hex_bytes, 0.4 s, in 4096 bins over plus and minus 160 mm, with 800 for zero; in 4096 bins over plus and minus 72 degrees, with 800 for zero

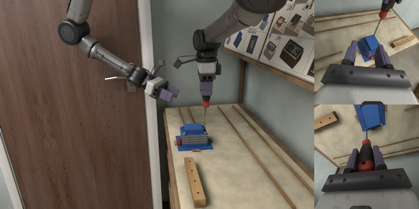R 159 255 815, 0 100 0, 10 0 100, 33. L 46 304 931, 82 36 -44, -47 0 -88, 45. Base. Camera 489, -2 34 94, 100 5 0

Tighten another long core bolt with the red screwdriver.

80A8008118017FE356FFF80080080080080080084D800800800
